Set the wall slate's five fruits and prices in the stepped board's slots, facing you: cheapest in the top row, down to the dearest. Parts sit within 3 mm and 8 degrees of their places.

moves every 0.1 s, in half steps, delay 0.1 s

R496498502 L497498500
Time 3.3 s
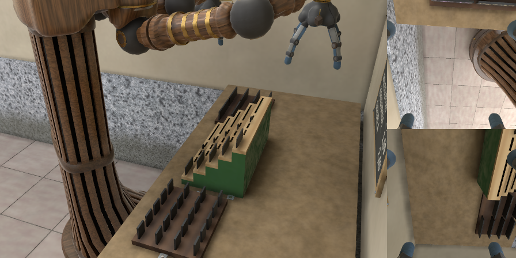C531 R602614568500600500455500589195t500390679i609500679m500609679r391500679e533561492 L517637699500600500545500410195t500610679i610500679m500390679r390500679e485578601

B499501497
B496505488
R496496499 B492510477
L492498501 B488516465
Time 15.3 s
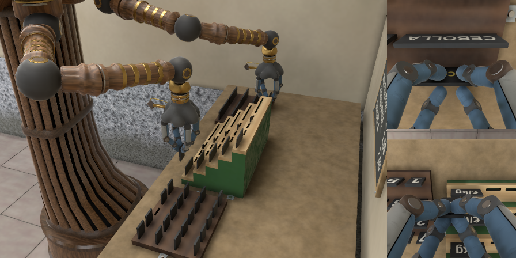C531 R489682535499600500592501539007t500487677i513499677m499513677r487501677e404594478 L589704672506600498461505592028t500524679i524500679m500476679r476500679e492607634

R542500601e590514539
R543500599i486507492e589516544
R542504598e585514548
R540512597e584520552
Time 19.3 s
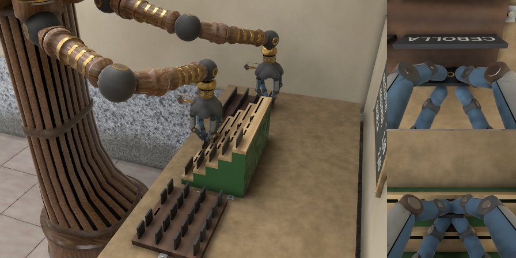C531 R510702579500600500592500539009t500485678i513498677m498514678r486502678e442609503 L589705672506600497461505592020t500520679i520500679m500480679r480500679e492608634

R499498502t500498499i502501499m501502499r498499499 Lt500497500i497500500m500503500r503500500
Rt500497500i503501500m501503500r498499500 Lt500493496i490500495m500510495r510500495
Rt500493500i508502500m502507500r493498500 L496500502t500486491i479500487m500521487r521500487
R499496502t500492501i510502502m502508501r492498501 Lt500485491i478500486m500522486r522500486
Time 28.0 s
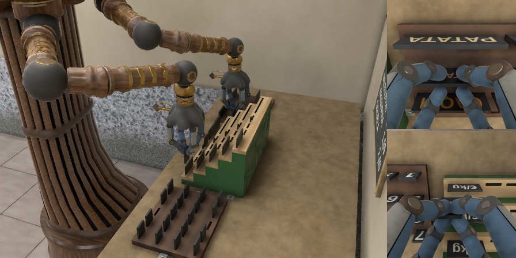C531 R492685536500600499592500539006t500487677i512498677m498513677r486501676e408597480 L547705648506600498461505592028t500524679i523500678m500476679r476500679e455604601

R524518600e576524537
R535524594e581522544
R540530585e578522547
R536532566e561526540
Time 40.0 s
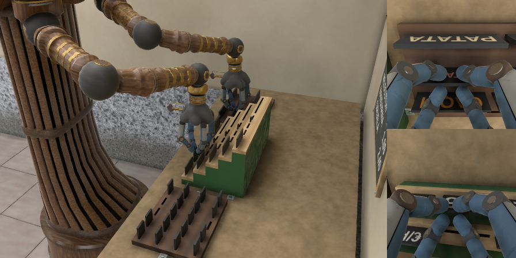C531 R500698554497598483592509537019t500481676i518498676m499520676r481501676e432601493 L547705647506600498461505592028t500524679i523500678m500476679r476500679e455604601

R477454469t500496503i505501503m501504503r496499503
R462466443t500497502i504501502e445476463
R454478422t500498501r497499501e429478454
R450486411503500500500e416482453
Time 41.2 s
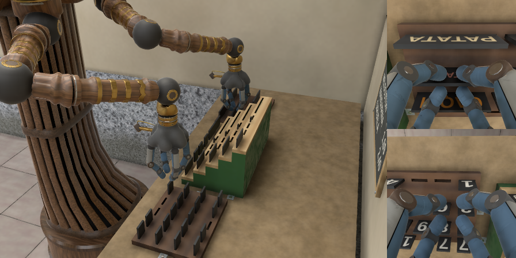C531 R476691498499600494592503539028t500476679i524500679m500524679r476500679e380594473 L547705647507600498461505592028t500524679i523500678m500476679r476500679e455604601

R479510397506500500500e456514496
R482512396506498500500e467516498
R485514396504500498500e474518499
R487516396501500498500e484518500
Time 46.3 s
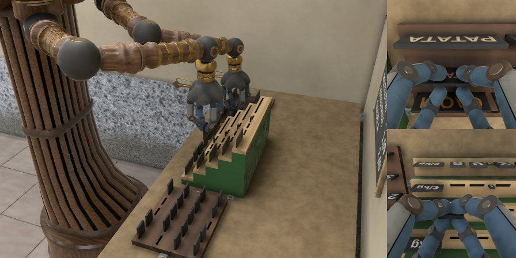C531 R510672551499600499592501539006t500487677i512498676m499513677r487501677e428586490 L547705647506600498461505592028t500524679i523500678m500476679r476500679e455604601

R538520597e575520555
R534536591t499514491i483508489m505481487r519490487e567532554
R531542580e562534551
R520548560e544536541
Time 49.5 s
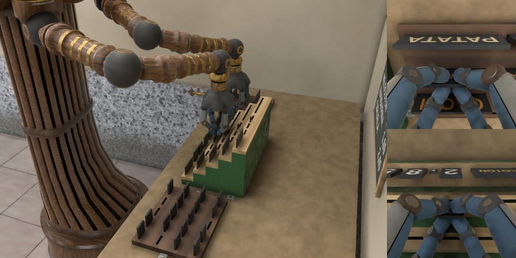C531 R520693575499600499592502539013t500483677i515498677m498516678r484501677e447599506 L547706647506600498461505592011t500516678i515501677m499486678r485500677e455604601

R500494503t500493501i508502502m502508501r493499501 Lt500480487i472498480m502529479
R500482503t500497501i505501502m501504501 L499498502i475496482m502528480r527502480
R499472502r496501502 L499494502i476496483r527503481
R494462498e498478496 L499482502
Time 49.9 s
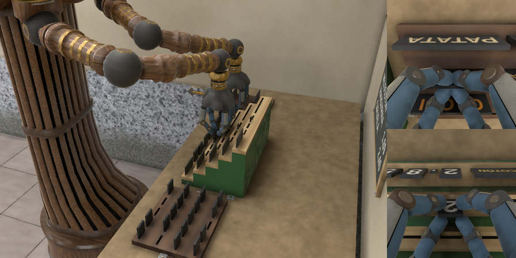C531 R521691575499600499592501539028t500476678i523500678m500523678r477500678e447598506 L547706647506600498461505592006t500514676i511502676m499488676r488498676e455604601

R488458492m500500501r499500501e494474492 L499468502i476495483e503486500
R474466472e477482477 L497448500e501470498
R460480449r501500500e458490460 L497430495m503527480r527504480e500458497
R446494429r501500500e443496447 L487428475
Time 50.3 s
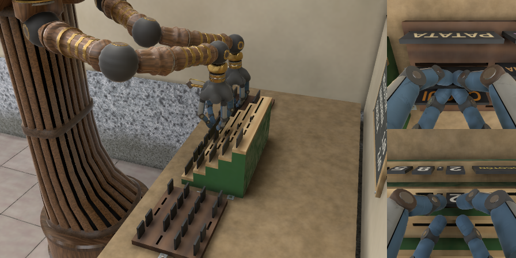C531 R517683570499600499592501539028t500476678i524500679m500524679r475500679e441593500 L547697647507600497461505592006t500514676i511502676m499488676r488498676e453598600

R442494415e429494441 L481426449
R441496409e422494443 L472440425i476493483r527505480e481478489
R443502407 L467460410500498503500e446484477
R447504406 L467476402502498501500
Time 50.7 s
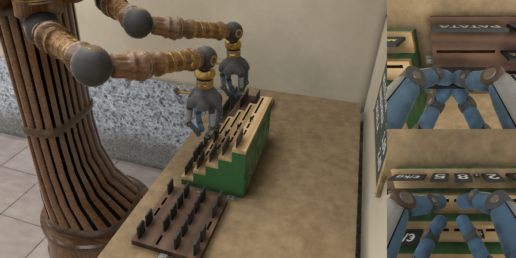C531 R504683551499600499592501539028t500476678i524500679m500524679r476500679e423590487 L542684634506600497461505592006t500514676i511502676m499488676r488499676e442591595

R450504406 L463488399503500503500
R453506405e421502463 L463500399i476492483m503528480r528506480e454502486
R455506402500500500500e421496468 L465506403500500503500e461500487
R458508402e423500473 L472514420e474508490
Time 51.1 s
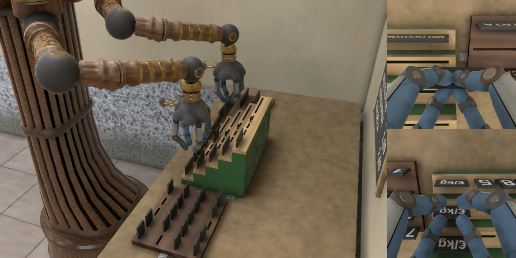C531 R493685530499600499592501539028t500476678i524500679m500524679r476500679e404590478 L534682611505600499460502592006t500514676i511502676m499488676r488499676e430590591

R459508401e428504476 L478522441e484516494
R462512400e432506480 L486526467t499481488i476491483m504528480r528507480e494516498
R465512400e437506484 L495522488
R468514400498498499500e444510488 L498512499497500500500
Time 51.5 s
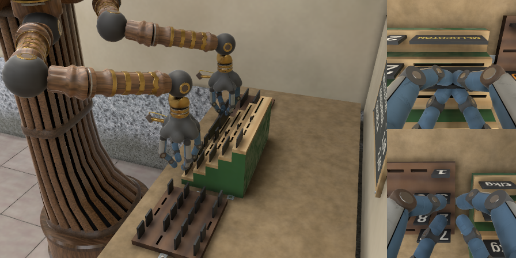C531 R485687507499600500592500539028t500476678i524500679m500524679r476500679e388591474 L530687600504600500460502592006t500514676i512502676m499488676r488499676e426593590

R469516399e450512491 Lt499482488i476490483r527508480
R472520398e460514494
R475524401e471518496 Lt499482488i477490484m504527481r527509481
R479528405e480524498 Le503506500
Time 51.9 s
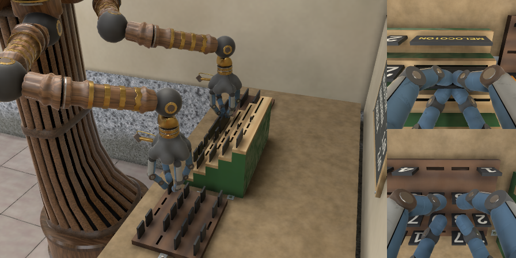C531 R478692485500600500592500540028t500476678i524500679m500524679r476500679e378593472 L530688600504600499460503592006t500514677i512502676m499488676r488499676e427593590

R486534416e487528499
R491538444e504528501
R495542472e509530502 L499498504t499482489i478489485r526510481
R498536493e509524502
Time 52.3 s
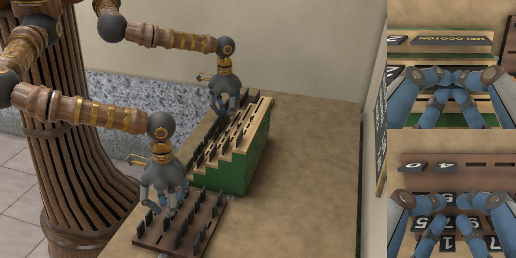C531 R475700469500600500592500540028t500476678i524500679m500524679r476500679e376598472 L530688599504600499460503592006t500514677i512502676m499488676r488499676e427593590

R499526502
R499512504 Lt499483489i478488485m505526482
hold
Lt499484489i479487486m505525483r525511482
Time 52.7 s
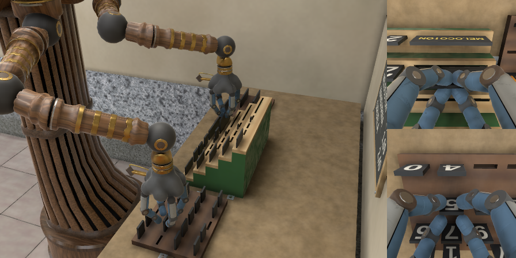C531 R475705468500600500592500540028t500476678i524500679m500524679r476500679e376601472 L530688600504600499460503592006t500514677i512502676m499488676r488499676e427593590

hold
hold
Lt499484490i480487486m506524483r524512483
L499500502t499484489m506525482r525512482
L498502499503502500500t499483489i479486485
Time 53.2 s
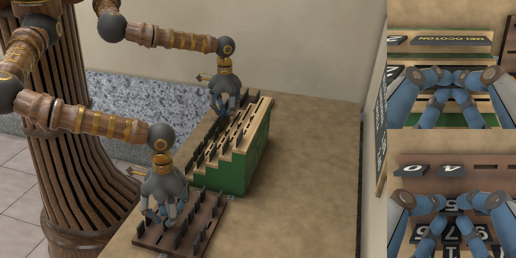C531 R475705468500600500592500540028t500476678i524500679m500524679r476500679e376601472 L530688600504600499460503592006t500514677i512502676m499487677r488499676e427593590

L498506499504502501500t499483489
L499508502503500500500t499483489m506526482
L499508504t499483489
L497508503t499483489r525513481
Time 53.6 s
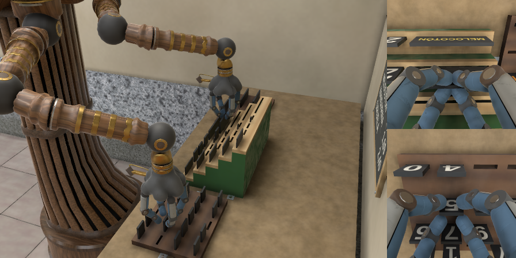C531 R475705468500600500592500540028t500476678i524500679m500524679r476500679e376601472 L530690599503600501461501592006t500514677i512502676m499487677r488499676e426595590

L497510503t499483489
L500510503t499483489i479485485
L500506503t499483489
L499502502t499483489
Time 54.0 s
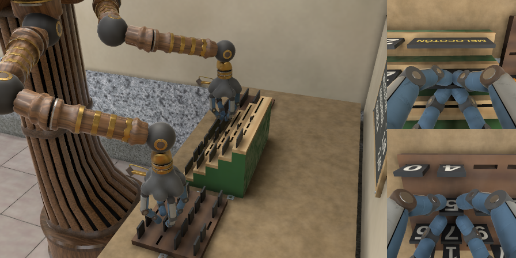C531 R475705468500600500592500540028t500476678i524500679m500524679r476500679e376601472 L530692599503600501461501592006t500514677i512502676m499488677r488499676e427597590

Lt498483489r525514481
Lt498483489i479484485m507526482
Lt498483489
R500500503t500504501i496500501m500494500r505500500 Lt499491495i489495493m504514492r513504492
R500502503 Lt500499500i499500500m500501500r501500500
R499502502t500505500i495500500r505500500 L497498503t500501500i501500500m500499500r499500500
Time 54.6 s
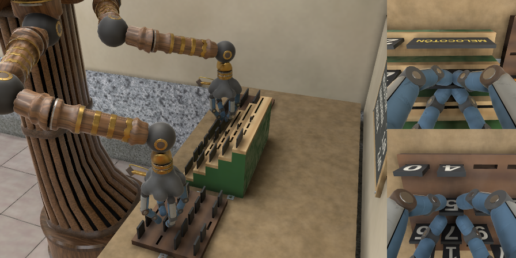C531 R476705468500600500592500540024t500478679i523500679m500522679r478500679e376601473 L530692599504600501461501592007t500514677i512502676m499487677r487499677e427597590

R499502502t500506499i493500499m500494499r506500499 Lt500502500i502499500m500499500r499501500
Rt500504498i494500497m500494497r505500497 Lt500502499i502499499m501498499r499501499
Rt500512494i482500490m500482490r517500490 L500498503t500502499i503499499m501498499r498501499
Rt500502499i496500498m500496498r503500498 Lt500506500i508498501m502493500r493501500
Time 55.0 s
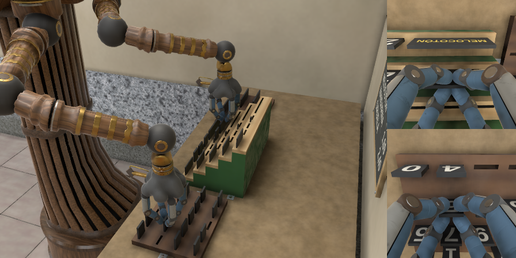C531 R476706468500600500592500540012t500484678i516499678m500515678r484500678e376601473 L530692599504600501461501592012t500517677i514503676m498485677r485498677e426597590

Rt500509495i487501493m501487493r513499494 Lt500508501i510497502m502491501r491502501
Rt500516490i478503486m502477485r523498486 L497490503t500506502i508498503m501493502r492502502
Rt500520487i472503481m502471480r528497481 L497478503i504499502r496501502
R499488502i475504483m502473481r526497482 L501468508t500500501e507480501
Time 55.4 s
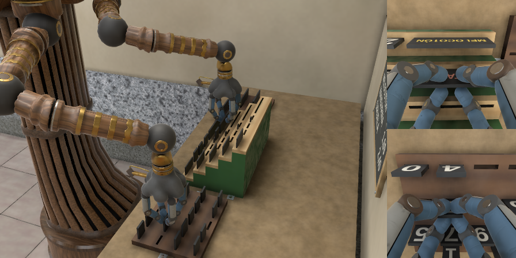C531 R476706468500600500592500540006t500486677i512498676m498512677r487501676e376601473 L530691599504600501461501592027t500524678i523500678m500477678r477500678e426596590

R499476502t500517489i477504485m503475483r524497484 L501462520
R499460504i478505486m503476484 L507466543
R499444504t500516490i479505486m503477485r522496485 L510476570
R499434513t500515490m503478485e501466498 L515488593e537494509
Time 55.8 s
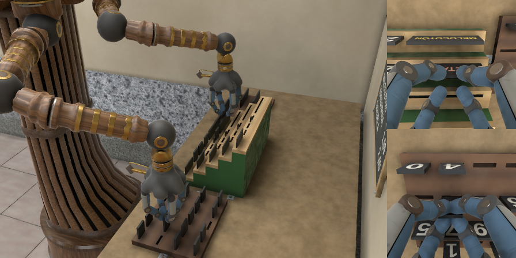C531 R476700468500600499592500540006t500487677i512498676m498512677r487501676e375598472 L531684605504600501461501592028t500524679i524500679m500476679r476500679e428592590

R500432524i480505487r521496486e503462500 L517496602e543492514
R505436549t500515491m504479486r521495487e510466501 L517502605498500499500
R508446576i481506488e514474502 L517508605
R513456594502500501500e524482503 L518510604498500499500
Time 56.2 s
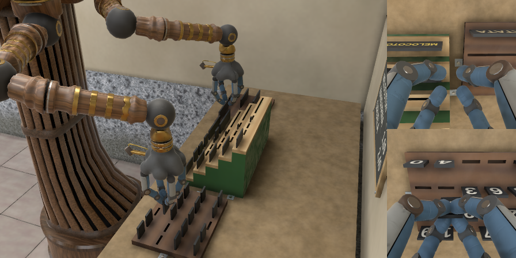C531 R476687476500600499592500539006t500487677i512498676m499512677r487501676e375589472 L535683627504600500461502592028t500524679i524500679m500476679r476500679e439590593

R518466601e536484505 L517514605
R522474602t500514491i482507488r520494487e547486507 L517514605500500497500
R525482605m504480487e556494509 L515518604500500497500
R530482603i483507489r519494488e560500510 L517518602
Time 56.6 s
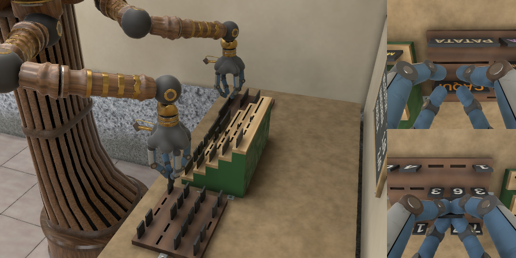C531 R481680497500600499592500539006t500486677i512498676m499512677r487501677e384585473 L540687650505600499461503592028t500524679i524500679m500476679r476500679e451593599

R532488603m504481487r519493488e568504514 L517522602498500499500
R538492602i483508489e576502519 L517524602
R539494601500502500500 L515526601498498499500
R542496601t499513492m505481488 L515528595
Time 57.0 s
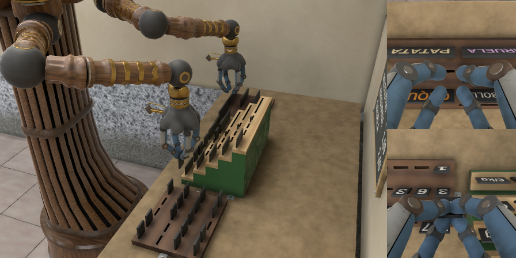C531 R489678519500600499592501539006t500486677i512498676m498512677r487501677e399585477 L544692671506600498461504592028t500524679i524500679m500476679r476500679e466597608

R543500599e584510531 L513530588
R546504596e587510537 L510532567
R552506593e592518543 L505536539
R554512590t499514491i483509489r519492488e588522548 L500534518
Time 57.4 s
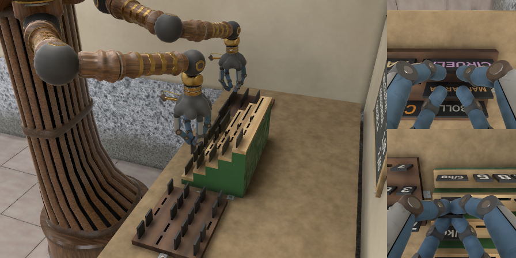C531 R500679540499600499592501538006t500486677i512498676m499512677r487501677e418587485 L548699688506600497461505592028t500524679i524500679m500476679r476500679e476603616

R554520587e589526554 L499530507
R549522575e574526549 L497520503
R542522555
R525528535t499514492i484509490m506481488r518491488
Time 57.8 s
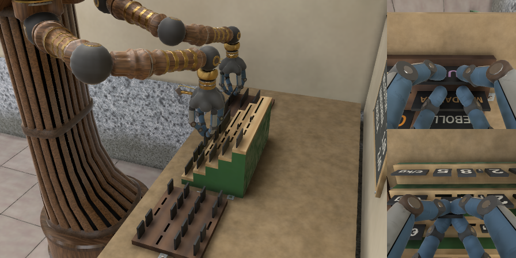C531 R512683557499600499592501538006t500487677i512498677m499512677r487501677e434591494 L548705689506600497461505592028t500524679i524500679m500476679r476500679e476607616

R511524518
R502518507
hold
Rt499513492i485510491r517490489
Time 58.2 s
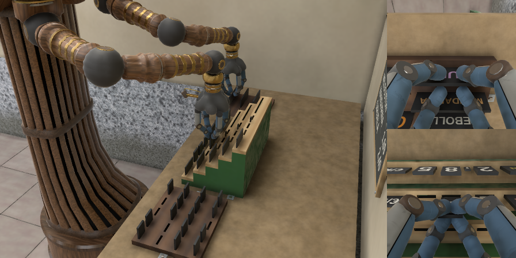C531 R514688560499600499592501538006t500487677i512498677m499512677r487501677e436594496 L547705689506600497460505592028t500524679i524500679m500476679r476500679e476606616

Rt499512492m507482489
Rt499512492i486511491m507483489r516489490
R500500503t499512493i487511492m507484490
R500502503497502500500t499512492r515489490
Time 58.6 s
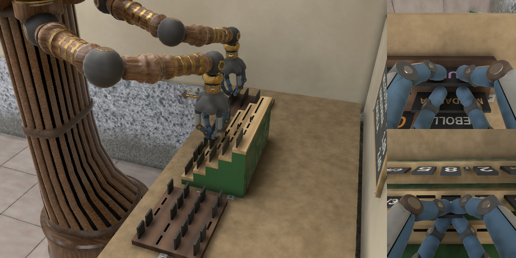C531 R515688560500600499592501539007t500486677i512498677m499513677r487501677e436594496 L547705689506600497460505592028t500524679i524500679m500476679r476500679e476606616

R499506504t499513492i486511491m507483489r516489490
R499508504
R499510502499500502500
R499510502t499513492i485511491m507482489r517488489
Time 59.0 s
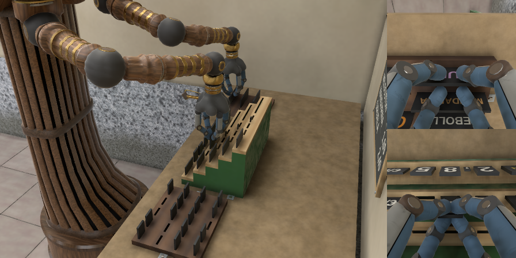C531 R515690560499600498593501538007t500486677i512499677m499513677r487501677e437595497 L547705689506600497460505592028t500524679i524500679m500476679r476500679e476606616

R497510503t499513492
R497508503t499513492i485512491m508482489
R499506502t499513492
Rt499513492
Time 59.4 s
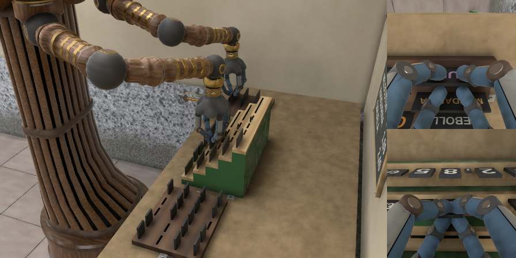C531 R515692560499600498593502538007t500486677i512499677m499512677r487501677e437597497 L547705689506600497460505592028t500524679i524500679m500476679r476500679e476606616

Rt499513492i486512491r516488489
Rt499513492
Rt499513492m508483489
Rt499507496i493504496m504491495r508496495
R499498502t500499500i500500501m500499500r501500500e505496504
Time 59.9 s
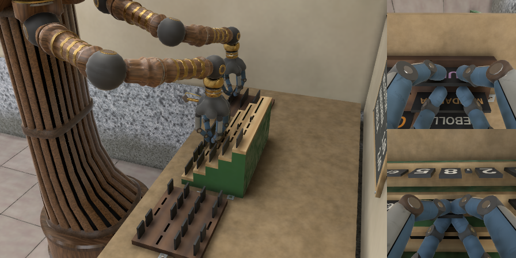C531 R515693560499600498593502538007t500486677i512498677m499513677r487501677e437597497 L547705689506600497460505592028t500524679i524500679m500476679r476500679e476606616

Ri501500500m500501500r499500500
Rt500499500i502501500m500502500r499499500
R497498503t500498499i502501499m501502499r498499499
Rt500497500i503501500m501503500r498499500
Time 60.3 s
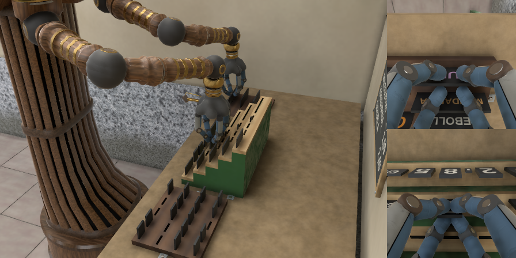C531 R515692560499600498593502538011t500484677i514497677m498515677r484502677e438596497 L547705689506600497460505592028t500524679i524500679m500476679r476500679e476606616

Rt500493500i508502500m502508500r493499500
R499496502t500493501i510503501m502509501r491498501
R499488502t500495501i507502501m501507501r494499501
R500478503i504501502m500506502r497499502
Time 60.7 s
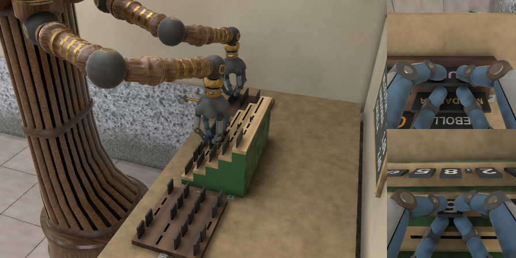C531 R515692560499600498593502538025t500477678i523500677m501521677r477500677e437595497 L547705689506600497460505592028t500524679i524500679m500476679r476500679e476606616

R499466502m499505502
R494456498i500500501m500502502r500500501
R483454480m500500501e483474486 Le503502503
R469462457m500499500e463474473
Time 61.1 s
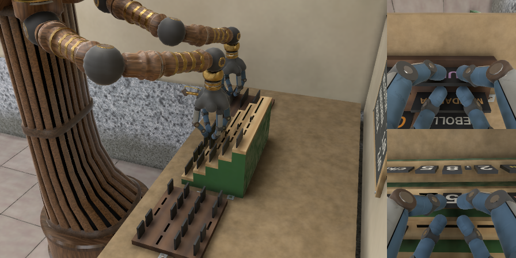C531 R513683558499600498593502538030t500476678i524500679m500525680r476500679e435590495 L548705689506600497460505592028t500524679i524500679m500476679r476500679e476606616

R459470435e448480462 Le503502503
R455478418497500500500e436482457
R458482405493500499500e439482463
R462494400490500499500e443486468
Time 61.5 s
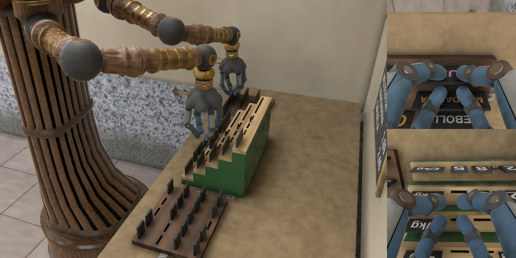C531 R504679541500600496593502538029t500476678i524500679m500524679r476500679e420585486 L547705689506600497460505592028t500524679i524500679m500476679r476500679e476606616

R471496400490500499500e450488475
R476502400489498501500e455490479
R483508398489498501500e463496484
R489516397490500499500e465500485
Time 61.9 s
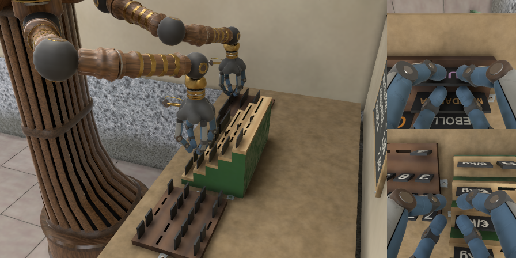C531 R499679518500599488592505539029t500476678i524500679m500524679r476500679e409583480 L547705689506600497460505592028t500524679i524500679m500476679r476500679e476606617

R495526400491500498500
R499534404491500498500
R503550415
R508566427e501542498
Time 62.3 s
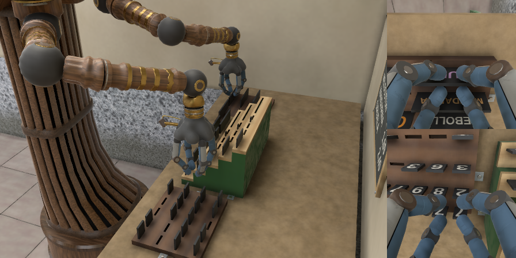C531 R499687496501599484592506538029t500476678i524500679m500524679r476500679e402587478 L547705689506600497460505592028t500524679i524500679m500476679r476500679e476606616

R507574450497500500500e516542503
R506568478
R503554497
R499536504
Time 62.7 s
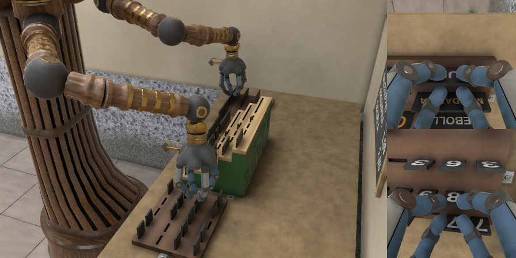C531 R500702488500599483592506538029t500476678i524500679m500524679r476500679e404595478 L548705689506600497460505592028t500524679i524500679m500476679r476500679e476606617

R497520503
hold
hold
hold
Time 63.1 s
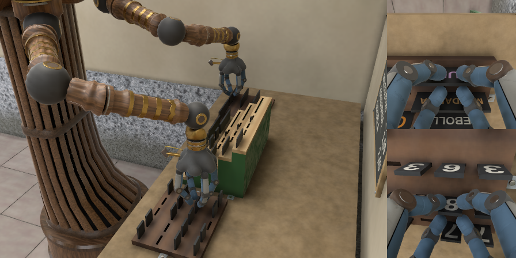C531 R500705488500599483592506538029t500476678i524500679m500524679r476500679e404597478 L547705689506600497460505592028t500524679i524500679m500476679r476500679e476606616

hold
hold
hold
R500496503
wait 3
R497500503t500504500i495500500m500494500r505500500
R497504503
R497504503t500504501i495500500r506500500
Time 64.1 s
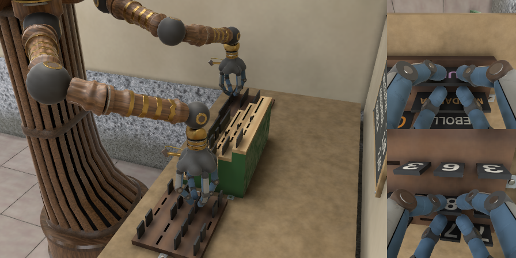C531 R500706489500599483592506538022t500479679i521500679m500521679r479500679e404598479 L547705689506600497460505592028t500524679i524500679m500476679r476500679e476606616

Rt500504501i494500500m500494500r506500500
Rt500505500
R499498502t500504498i495500497m500494497r506500497
Rt500509495i487500492m500486492r514500492
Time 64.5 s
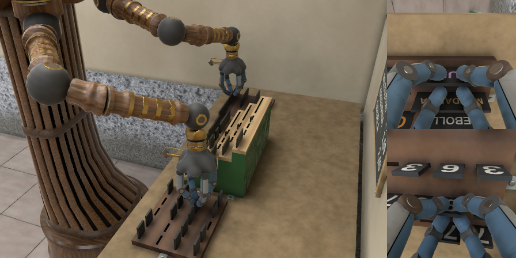C531 R500706489500599483592506538014t500483679i516500679m500516680r484500680e404598479 L547705689506600497460505592028t500524679i524500679m500476679r476500679e476606616

Rt500510494i484500490m500483490r517500490
Rt500511494i484501491m501484491r516499491
R499494504t500513492i481503488m502481488r520498487
R499484504t500513492
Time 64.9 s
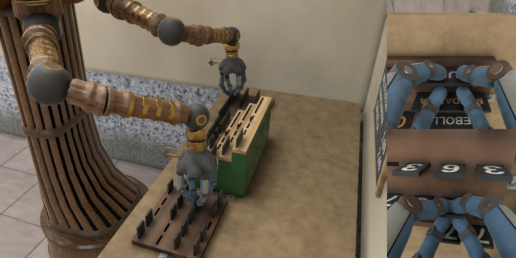C531 R500706489500599483592506538008t500485678i513498677m499513677r487501677e404598479 L547705689506600497460505592028t500524679i524500679m500476679r476500679e476606616

R499470502i482504489
R499454502r519497487e501474496
R499440504t500513492i481504489m502481488r520496487e503466500
R500428516e502462501 Le502500501
